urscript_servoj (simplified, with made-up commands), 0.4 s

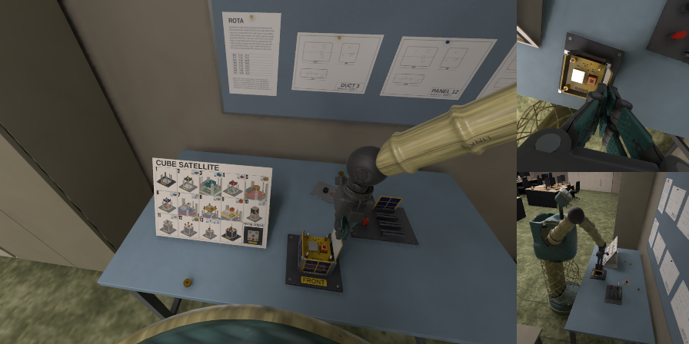R joints 139 21 32 131 119 41 60, 527 -99 205, -5 -1 -100, 17 -99 0, 2. Torso joints 715. Base. Camera 130 24 749, 70 22 -68, 30 -95 0
servoj([2.4308, 0.3686, 0.5595, 2.2809, 2.0797, 0.7181, 1.0546])
rq_move(250)
set_torso([0.715])
set_base([0.000, 0.000, 0.0000])

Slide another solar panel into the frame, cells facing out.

servoj([2.4507, 0.3436, 0.5258, 2.3174, 2.0003, 0.6387, 1.1291])
rq_move(255)
set_base([0.000, 0.000, 0.0001])
